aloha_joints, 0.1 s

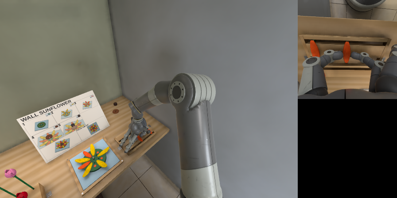R joints 6 34 28 107 -33 52 -109, 559 149 23, -2 2 -100, -60 80 3, 21, tips 0 -24 158, 30 125 157, 0 20 161, -30 122 159. Torso joints 687. Base. Camera 26 146 751, 80 -10 -60, -13 -99 0
[0.111, 0.588, 0.482, 1.874, -0.575, 0.903, -1.899, 0.14, 0.000, -0.024, 0.158, 0.030, 0.125, 0.157, 0.000, 0.020, 0.161, -0.030, 0.122, 0.159, 0.687, 0.000, 0.000, 0.000]

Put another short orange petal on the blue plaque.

[0.110, 0.592, 0.480, 1.877, -0.576, 0.894, -1.893, 0.09, 0.000, -0.021, 0.158, 0.030, 0.125, 0.156, 0.000, 0.016, 0.160, -0.030, 0.125, 0.157, 0.687, 0.000, 0.000, 0.000]
